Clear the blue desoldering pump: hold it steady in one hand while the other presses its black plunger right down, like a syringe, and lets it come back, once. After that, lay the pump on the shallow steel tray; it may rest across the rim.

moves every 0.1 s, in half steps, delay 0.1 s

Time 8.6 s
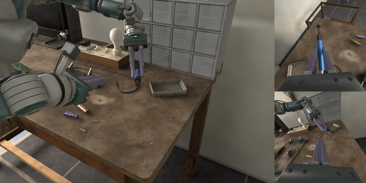C532 R479567373536532588581536453000e405555305 L500582405502571430401509506018e449533472

R518516531511494494500 L468486513495536493500
R515514533507496497500 L470486514495532495500
R512510528502498498500 L476490509496526497500
R507506519 L485494506498518498500
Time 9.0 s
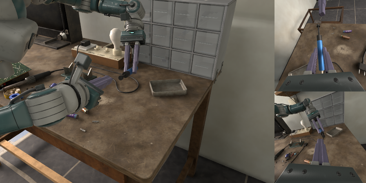C532 R482570379534526591583537459000e408557312 L494580407489569428405513528018e450534472

R504502511 L493496503
L498498502
hold
hold
R503504507
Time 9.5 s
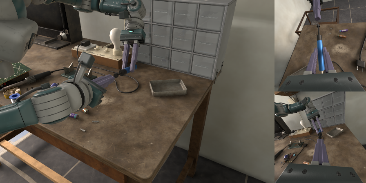C532 R483570380534526590583537458000e409557313 L493579408486569429406514531018e450533472

R508506515
R512508528
R515510537
R517512539 L500500498
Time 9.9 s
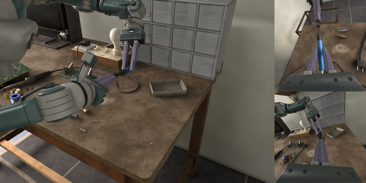C532 R485571384534526590583537458000e411557317 L493579408486569429406514531018e450533472

R515510537 L499498494
R513510532 L496496489
R511510534 L494496487
R511508534 L494496487
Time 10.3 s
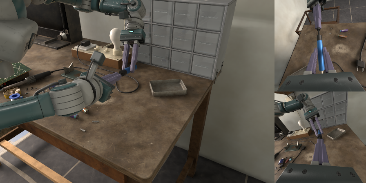C532 R487574391534526590583537458000e414556322 L493579407487569429406513531018e450533472

R509506532 L494494487
R508504525
R505504519
hold
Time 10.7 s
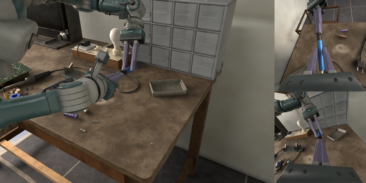C532 R489575394534526590583536458000e415555324 L493579407488570430406513530018e450533472

L490496484
R501502518
hold
L490494484
R502500514
R499500510 L492494487
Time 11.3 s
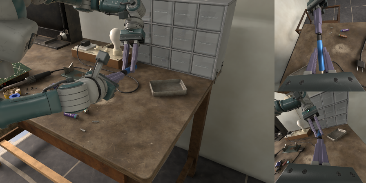C532 R489575394534526590583536458000e415555324 L493579407488570430406513530018e450533472

R496498501 L492496489
R491496491 L495498495
R489492478 L498500498
R488490472 L504502501498500502500
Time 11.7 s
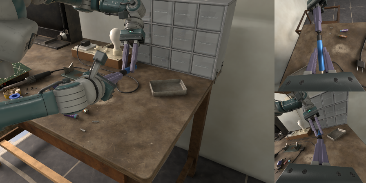C532 R487573389534526590583536458000e413556321 L493579408487569429406513531018e450533472

R485488463 L516504504500492502500
R481484453 L531508511504482503500
R479484450 L546514515509472505500
R482486455 L554516518511468506500
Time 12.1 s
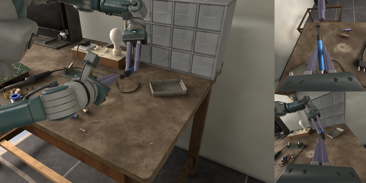C532 R484571381534526590583536458000e409557314 L499581410493571430403510521018e451532471

R488490472 L560518519511464506500
R496496487 L560518519511464506500
L560518521511464508500e527470494
R500500500 L560518521511464508500
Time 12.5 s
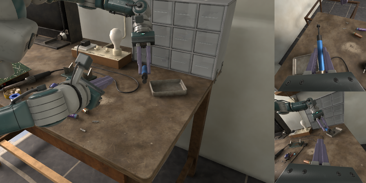C532 R482570378534526590583537458000e408556311 L511585413506576436400504497018e456528470

L562518521513464506500
L562518521513464506500
L561518523511464506500
L557520523511464506500
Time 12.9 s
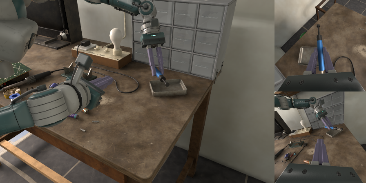C532 R482570378534526590583536458000e408556311 L523589418517582445404501472018e461526467

L548524519511470506500
L538528514510476503500
L525536508506484501500
L512542504502492500500
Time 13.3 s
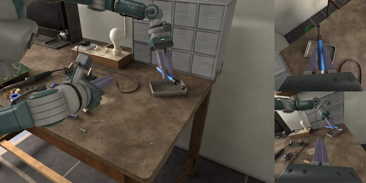C532 R482570378534526590583536458000e408556311 L531594421523586454411500455018e464532462

L504538501
L500528500
L500516500
hold
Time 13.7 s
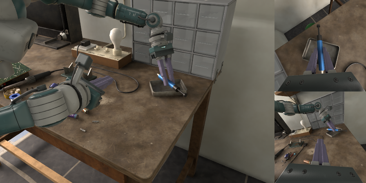C532 R482570378534526590583536458000e408556311 L531601421524586454411500454018e465536460

hold
L500500500500500500520
hold
hold
hold
